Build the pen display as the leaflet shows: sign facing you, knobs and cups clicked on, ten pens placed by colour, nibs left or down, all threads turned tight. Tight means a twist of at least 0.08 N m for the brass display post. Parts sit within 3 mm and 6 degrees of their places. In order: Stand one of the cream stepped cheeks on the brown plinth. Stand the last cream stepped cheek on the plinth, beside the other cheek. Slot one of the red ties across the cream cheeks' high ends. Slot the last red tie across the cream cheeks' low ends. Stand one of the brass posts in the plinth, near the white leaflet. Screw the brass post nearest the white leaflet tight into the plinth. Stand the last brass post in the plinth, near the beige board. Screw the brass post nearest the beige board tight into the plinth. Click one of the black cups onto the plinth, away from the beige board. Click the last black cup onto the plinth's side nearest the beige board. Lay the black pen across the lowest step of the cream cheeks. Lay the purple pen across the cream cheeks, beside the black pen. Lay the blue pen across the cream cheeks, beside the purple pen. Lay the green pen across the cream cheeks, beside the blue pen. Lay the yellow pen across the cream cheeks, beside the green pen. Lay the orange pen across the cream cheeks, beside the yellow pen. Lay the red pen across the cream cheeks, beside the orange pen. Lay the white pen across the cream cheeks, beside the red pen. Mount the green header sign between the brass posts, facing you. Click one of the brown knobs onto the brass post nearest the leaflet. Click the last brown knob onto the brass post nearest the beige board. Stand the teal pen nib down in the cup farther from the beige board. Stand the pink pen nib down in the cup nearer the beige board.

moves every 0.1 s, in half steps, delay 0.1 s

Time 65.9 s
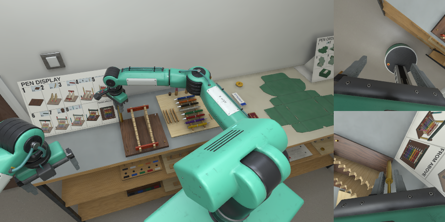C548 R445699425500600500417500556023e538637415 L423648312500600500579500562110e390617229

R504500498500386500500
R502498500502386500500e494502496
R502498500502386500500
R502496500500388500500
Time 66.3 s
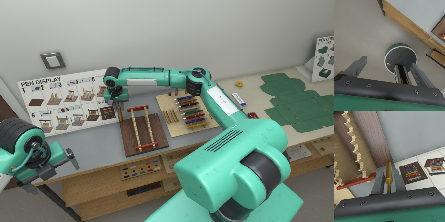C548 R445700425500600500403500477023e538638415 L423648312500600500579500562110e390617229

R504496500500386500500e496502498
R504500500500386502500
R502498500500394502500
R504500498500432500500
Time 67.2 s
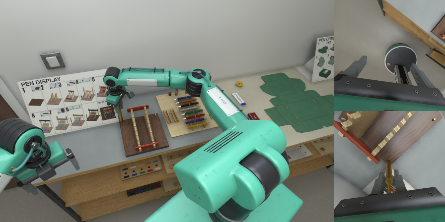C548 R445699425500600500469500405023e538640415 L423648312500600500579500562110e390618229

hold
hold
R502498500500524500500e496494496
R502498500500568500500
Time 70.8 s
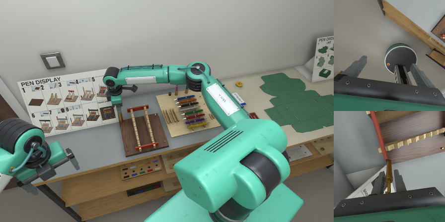C548 R445700425500600500521500402023e537631414 L423648312500600500579500562110e390617229

R502500498500398500500
R502498498502386500500
R504498500502386500500e498510500
R504498500500388500500
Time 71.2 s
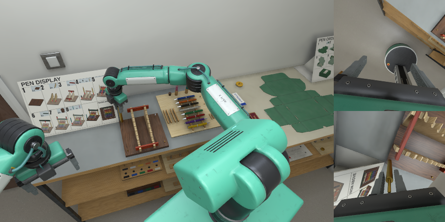C548 R445700425500600500581500441023e537632414 L423648312500600500579500562110e390617229

R504498500500386500500
R504500500500388500500e498514500
R502498500500386500500
R502498500502386500500e496508498
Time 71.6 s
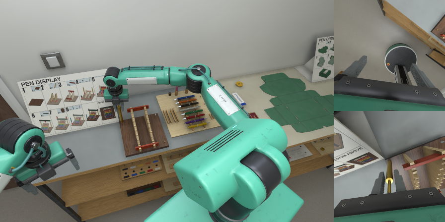C548 R445699425500600500598500519023e538634414 L423648312500600500579500562110e390617229

R502500498502388500500
R504498498500388500500e496506498
R504498500500386500500
R504498502502386500500
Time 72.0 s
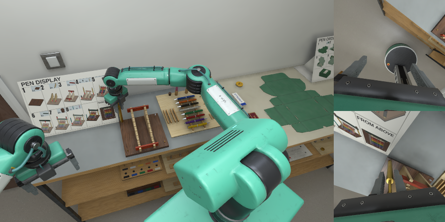C548 R445700425500600500553500585023e538635414 L423648312500600500579500562110e390617229

R502498500502388500500e494510498
R502498498500386500500
R502498498500386500500e494502496
R504500500502386500500
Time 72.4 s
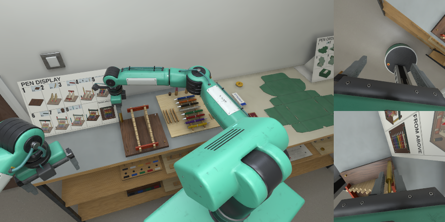C548 R445699425500600500484500599023e538637415 L423648312500600500579500562110e389616229

R502496500502388500500
R504498500500388500500e496506498
R504500500500388500500
R504498500502386502500
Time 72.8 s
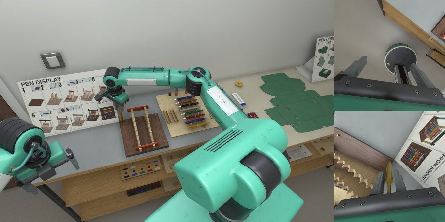C548 R445700425500600500417500556023e538637415 L423648312500600500579500562110e390617229

R504498498502386502500e496506500
R502498500502386500500
R502498500502386500500
R504498498500386500500e494506498
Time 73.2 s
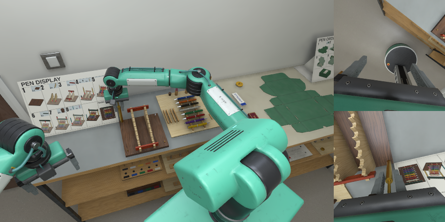C548 R445700425500600500406500467023e538638415 L423648312500600500579500562110e390617229

R504498500500386500500
R502496500500388500500e494500496
R502498500500412500500
R502498500500454502500
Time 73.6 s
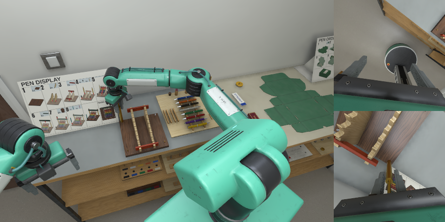C548 R445700425500600500459500409023e538639415 L423648312500600500579500562110e390617229

hold
hold
hold
R504498500500502500476
hold
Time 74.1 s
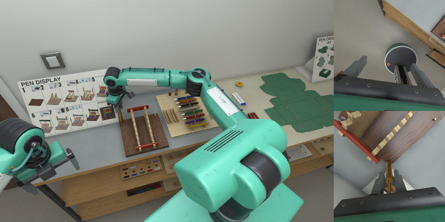C548 R445700425500600500470499405023e538639415 L423648312500600500579500562110e390617229

hold
R502498498
R502498498500524500500
R502498498500568500500
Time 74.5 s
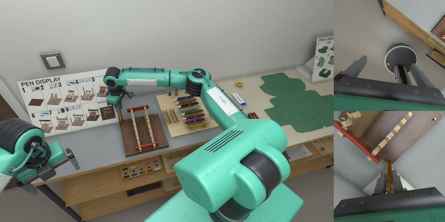C548 R445700425500600500469500405015e538639415 L423648312500600500579500562110e390617229

R502498498500600500500e494496496
R502498498498610500500
R502498498498614500500
R502498498498614500500e496496496
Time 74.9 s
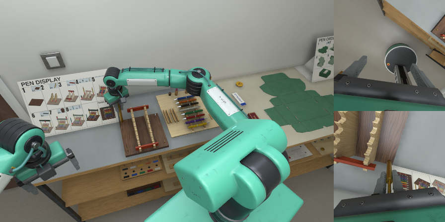C548 R445700425500600500420500441015e538638415 L423648312500600500579500562110e390618229

R502498498498612502500
R502498498498614502500
R502498498498614502500
R502498498498614502500e494496498
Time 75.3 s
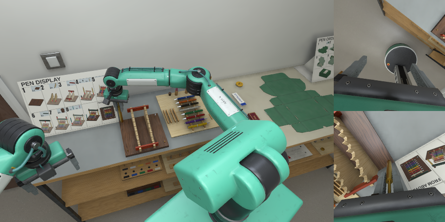C548 R445700425500600500402500518015e538638415 L423648312500600500579500562110e390618229

R502498498498612502500
R502498498500612502500
R502498498500614502500e494498498
R502498498498614502500
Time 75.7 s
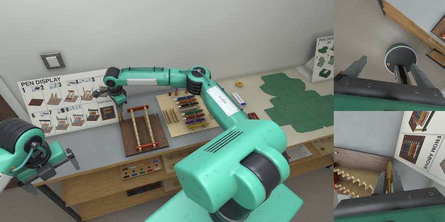C548 R445700425500600500447500585015e538637415 L423648312500600500579500562110e390618229

R502498498498614502500
R502498500498612502500e492496498
R502496500498612500500
R502498498500614500500
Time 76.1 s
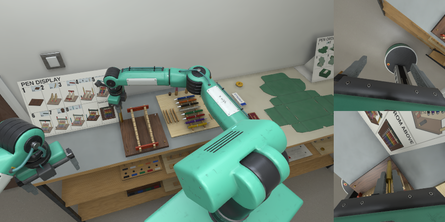C548 R445700425500600500526500597015e538636414 L423648312500600500579500562110e390617229

R502496498500616500500e494496496
R502496500498614502500
R502496500498614502500
R502496500498612502500e494498498
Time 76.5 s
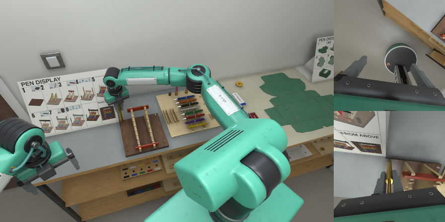C548 R445700425500600500589500546015e538634414 L423648312500600500579500562110e390617229

R502496498498614502500
R502496498498614502500e492490496
R502496500498614502500
R502496500500612502500
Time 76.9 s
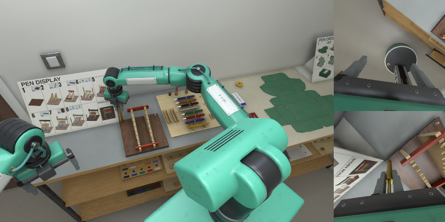C548 R445700425500600500594500466015e538633414 L423648312500600500579500562110e390617229

R502496500500614502500e498498498
R502496500500614502500
R502496500500590502510e492492496
R502496500500546502509
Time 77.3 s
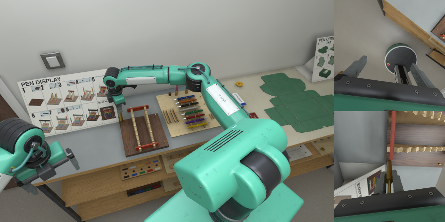C548 R445700425501600500540500408015e537632414 L423648312500600500579500562110e390617229

hold
hold
R504500500500476500500
R504500498500432500500
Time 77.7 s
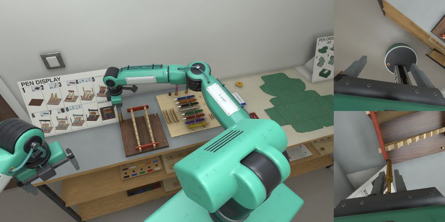C548 R445700425500600500520500402024e537630414 L423648312500600500579500562110e390617229

R502498498500398500500e496510498
R502498500500386500500
R502498500502386500500
R504500500502388500500e498512500
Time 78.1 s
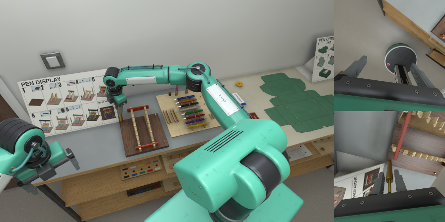C548 R445700425500600500567500425024e537632414 L423648312500600500579500562110e390617229

R504498500500388500500
R504498500500386500500
R504498498500388500500e494506498
R502498498502386500500
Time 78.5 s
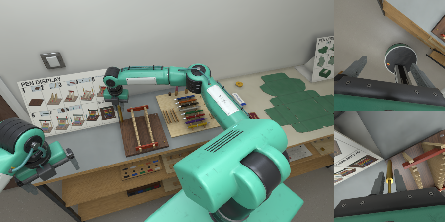C548 R445700425500600500600500508024e538634414 L423648312500600500579500562110e390617229

R502498498502388500500
R504500500500386500500e498514500
R504498500500388500500
R504498500502386500500e496504498
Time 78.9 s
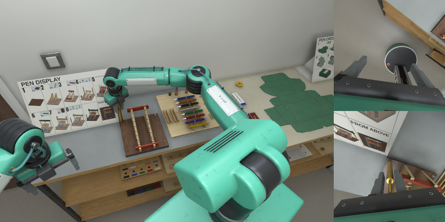C548 R445700425500600500562500578024e538636415 L423648312500600500579500562110e390617229

R502500498502386500500
R502496500500386500500
R502496500500388500500e496508498
R504500500502388500500
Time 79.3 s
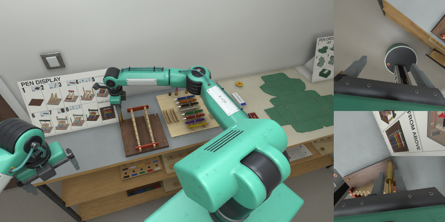C548 R445700425500600500484500599024e538637415 L423648312500600500579500562110e390617229

R504500500502386500500e498506498
R504500500500386500500
R502496500500386500500e496500496
R502498500502386500500
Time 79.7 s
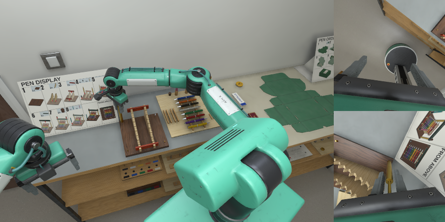C548 R445700425500600500417500556024e538638415 L423648312500600500579500562110e389617229

R502496498502386500500
R504498498500388500500e496504498
R504498500500388500500
R504498500500388502500
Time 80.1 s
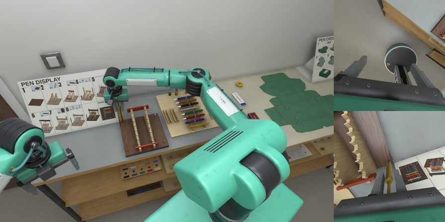C548 R445700425500600500403500477024e538638415 L423648312500600500579500562110e390617229

R502500498500386502500e494506498
R502498500502388500500
R502496500502410500500
R504496500500454500500
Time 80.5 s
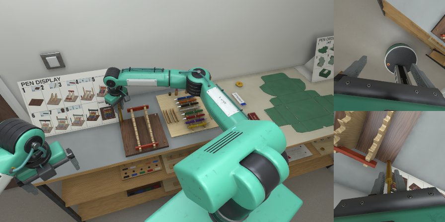C548 R445700425500600500450500413024e538639415 L423648312500600500579500562110e390618229

R504500500
hold
hold
hold
R504498500500500502476
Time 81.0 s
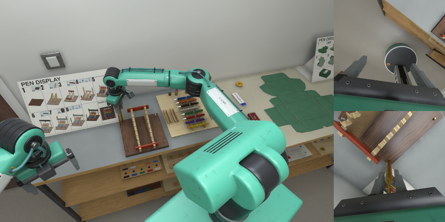C548 R445700425500600500469500405024e538639415 L423648312500600500579500562110e390618229

hold
R504498500500500500500
hold
R502498498500508500500
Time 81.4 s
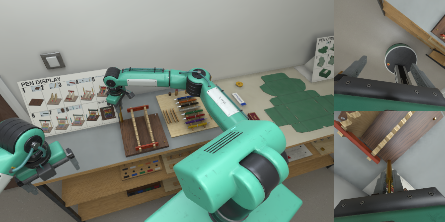C548 R445700425500600500469500405015e538639415 L423648312500600500579500562110e390618229

R502498498500546500500
R502498498500588500500
R504498498498608500500e492494496
R504498498498612500500
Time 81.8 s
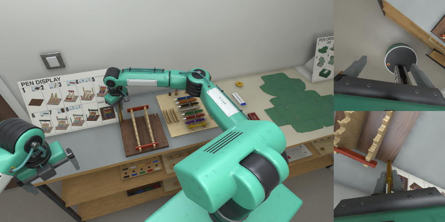C548 R445700425500600500440500420015e538640415 L423648312500600500579500562110e390618229

R502498498498614500500
R502498498498614500500
R502498498498612502500e492496498
R502498498498614502500
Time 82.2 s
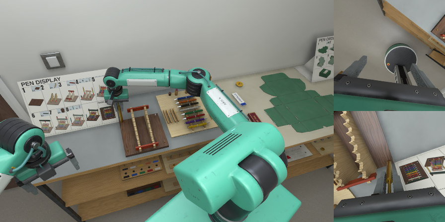C548 R445700425500600500401500489015e538639415 L423648312500600500579500562110e390619229

R502498498498614502500
R502498498498614502500e494498498
R502498498498614502500
R502498498500612502500
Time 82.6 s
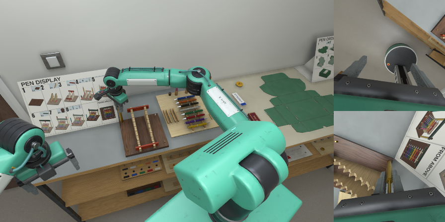C548 R445700425500600500424500565015e538637415 L423648312500600500579500562110e390618229

R502498498498614500500e494502498
R502498498498612502500
R502498498500612502500e494496498
R500498500498612500500
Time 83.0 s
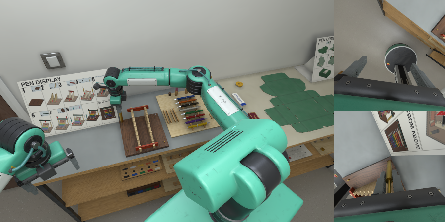C548 R445700425500600500496500600015e538637415 L423648312500600500579500562110e390617229

R502498500498614500500e496496496
R502498500500614502500
R502498500500614502500e492490496
R502498500498614502500
